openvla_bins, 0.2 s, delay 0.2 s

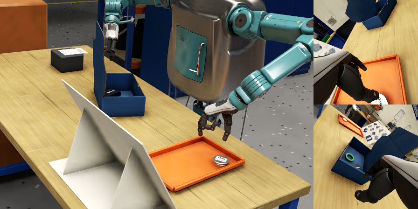R -190 -205 2022, -9 96 28, -1 28 -96, 24, tips 15 19 124, 15 74 125, 6 44 74. L 179 96 1523, -9 91 40, 96 18 -19, 42, tips 15 -8 124, 15 -86 125, 6 -43 74. Base. Camera 765, 9 -91 -40

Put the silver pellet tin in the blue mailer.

128 128 128 128 128 128 64 128 128 128 128 128 128 128 128 128 132 131 124 128 127 127 110 128 128 128 128 128 128 128 128 128 128 128 128
